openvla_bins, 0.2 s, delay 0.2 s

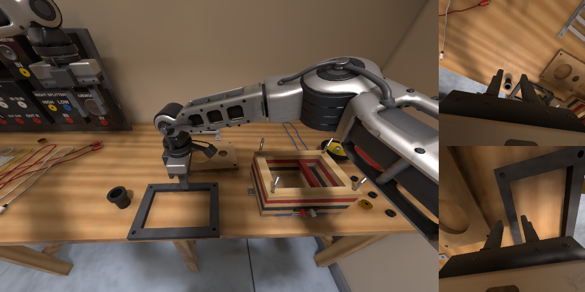R -103 103 455, 0 77 64, 3 64 -77, 38. L -351 -99 409, 0 77 64, 96 -19 23, 37. Base. Head 0 40. Camera 1304, 0 -77 -64

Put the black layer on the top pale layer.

128 135 134 128 128 128 88 128 128 128 128 128 128 85 128 128 128 128 128
